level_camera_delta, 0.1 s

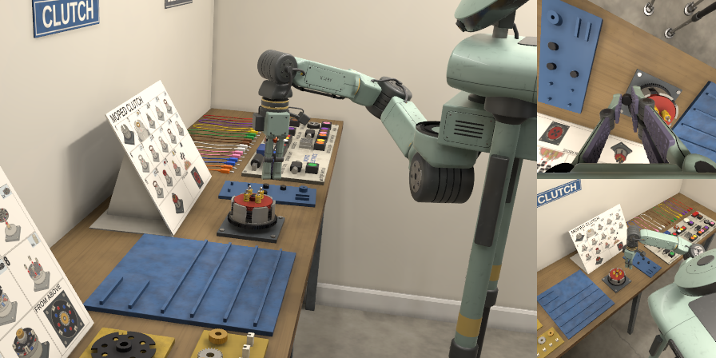R 34 485 1494, 0 100 0, 25 0 -97, 15. Base. Camera 1426, 2 32 95, 100 -6 0

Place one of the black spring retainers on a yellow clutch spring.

R488490460500483500498 B500500500
